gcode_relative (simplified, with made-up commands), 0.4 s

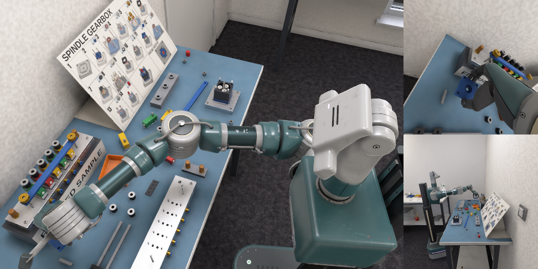R 708 71 81, 0 0 -100, 88 -48 0, 53, tips 15 12 124, 24 79 125, 7 80 125, -10 42 57, -22 42 51. Base. Camera 310 351 915, 5 -61 -79, -100 -8 0

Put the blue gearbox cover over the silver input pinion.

G91 G1 X0.2 Y0.1 Z52.9 A0.0 B0.0 C0.0 S38.1
